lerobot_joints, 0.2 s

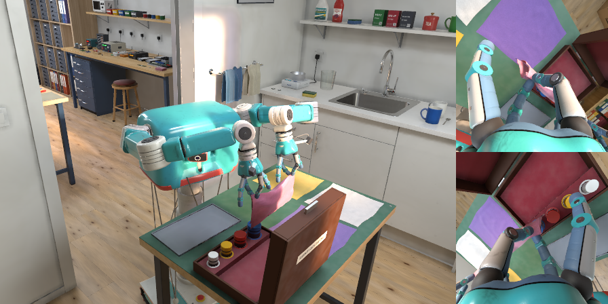R joints 100 35 -64 77 -94 93 49, 561 -72 231, 27 7 -96, -93 -22 -28, 0, tips 0 -6 123, 75 0 122, 0 7 124, -75 0 121. L joints 100 45 -65 94 -92 100 82, 513 131 236, 28 6 -96, 93 22 28, 0, tips 0 10 122, 76 0 122, 0 -4 121, -75 0 122. Torso joints 360. Base. Camera 1352 -756 847, -74 53 -41, 58 82 2
{"right_j1.pos": 100.2, "right_j2.pos": 35.4, "right_j3.pos": -64.0, "right_j4.pos": 76.9, "right_j5.pos": -93.8, "right_j6.pos": 93.0, "right_j7.pos": 49.1, "right_grip.pos": 0, "right_thumb_x.pos": 0.0, "right_thumb_y.pos": -5.6, "right_thumb_z.pos": 122.7, "right_index_x.pos": 74.9, "right_index_y.pos": 0.0, "right_index_z.pos": 121.8, "right_middle_x.pos": 0.0, "right_middle_y.pos": 6.6, "right_middle_z.pos": 124.0, "right_ring_x.pos": -75.4, "right_ring_y.pos": 0.0, "right_ring_z.pos": 121.5, "left_j1.pos": 100.0, "left_j2.pos": 45.4, "left_j3.pos": -64.9, "left_j4.pos": 93.8, "left_j5.pos": -92.0, "left_j6.pos": 99.5, "left_j7.pos": 82.2, "left_grip.pos": 0, "left_thumb_x.pos": 0.0, "left_thumb_y.pos": 9.6, "left_thumb_z.pos": 121.9, "left_index_x.pos": 75.6, "left_index_y.pos": 0.0, "left_index_z.pos": 121.6, "left_middle_x.pos": 0.0, "left_middle_y.pos": -3.8, "left_middle_z.pos": 121.2, "left_ring_x.pos": -75.2, "left_ring_y.pos": 0.0, "left_ring_z.pos": 122.2, "t1.pos": 360.0, "forward.pos": 0.0, "left.pos": 0.0, "turn_left.pos": 0.0}

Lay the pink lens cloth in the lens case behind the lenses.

{"right_j1.pos": 99.1, "right_j2.pos": 37.4, "right_j3.pos": -64.3, "right_j4.pos": 74.8, "right_j5.pos": -96.0, "right_j6.pos": 90.2, "right_j7.pos": 44.7, "right_grip.pos": 0, "right_thumb_x.pos": 0.0, "right_thumb_y.pos": 2.2, "right_thumb_z.pos": 118.2, "right_index_x.pos": 75.3, "right_index_y.pos": 0.0, "right_index_z.pos": 122.4, "right_middle_x.pos": 0.0, "right_middle_y.pos": -8.2, "right_middle_z.pos": 115.3, "right_ring_x.pos": -75.1, "right_ring_y.pos": 0.0, "right_ring_z.pos": 121.6, "left_j1.pos": 101.4, "left_j2.pos": 40.5, "left_j3.pos": -66.7, "left_j4.pos": 87.1, "left_j5.pos": -96.0, "left_j6.pos": 97.7, "left_j7.pos": 80.2, "left_grip.pos": 0, "left_thumb_x.pos": 0.0, "left_thumb_y.pos": 3.5, "left_thumb_z.pos": 118.7, "left_index_x.pos": 75.0, "left_index_y.pos": 0.0, "left_index_z.pos": 122.0, "left_middle_x.pos": 0.0, "left_middle_y.pos": 4.7, "left_middle_z.pos": 116.1, "left_ring_x.pos": -75.7, "left_ring_y.pos": 0.0, "left_ring_z.pos": 121.8, "t1.pos": 360.0, "forward.pos": 0.1, "left.pos": 0.0, "turn_left.pos": 0.0}
